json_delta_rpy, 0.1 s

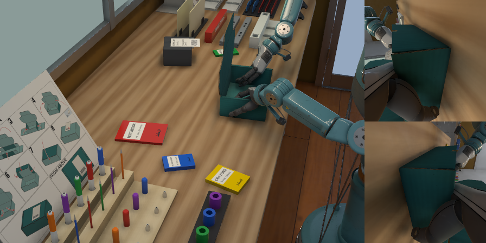R 518 -127 23, 71 -4 -70, 6 100 0, 34, tips 15 24 124, 22 76 127, 4 70 126. L 530 95 25, 75 -3 -66, 4 100 0, 31, tips 15 -24 124, 20 -69 125, 4 -70 125. Base. Camera 471 1474 879, 14 -82 -55, -99 -17 1

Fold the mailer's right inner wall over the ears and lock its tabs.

{"right": {"position": {"x": -0.1, "y": 0.3, "z": 2.9}, "rotation": {"roll": -0.2, "pitch": -0.7, "yaw": 0.0}, "grip": 0.33, "index": {"index_x": -0.5, "index_y": -2.0, "index_z": -0.6}}, "left": {"position": {"x": 0.1, "y": 0.1, "z": -4.0}, "rotation": {"roll": -0.1, "pitch": 0.1, "yaw": -0.2}}}
